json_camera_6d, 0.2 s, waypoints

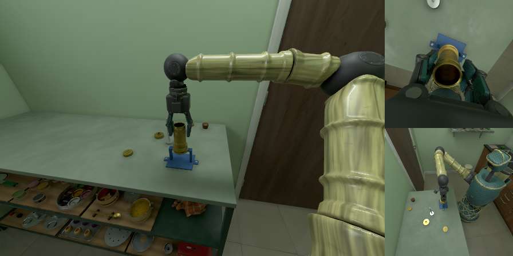R -50 9 526, 0 88 47, 100 5 -8, 59. Base. Head -19 28. Camera 421, 0 -88 -47
{"arm": {"position": [-0.050, 0.009, 0.526], "rotation": [0.090, -0.467, 0.880, 0.996, 0.046, -0.078], "gripper": 0.059}, "base": [0.000, 0.000, 0.000], "head": [-0.327, 0.488]}

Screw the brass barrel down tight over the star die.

{"arm": {"position": [-0.051, 0.009, 0.526], "rotation": [-0.348, -0.439, 0.829, 0.938, -0.159, 0.309], "gripper": 0.059}, "base": [0.000, 0.000, 0.000], "head": [-0.325, 0.488]}
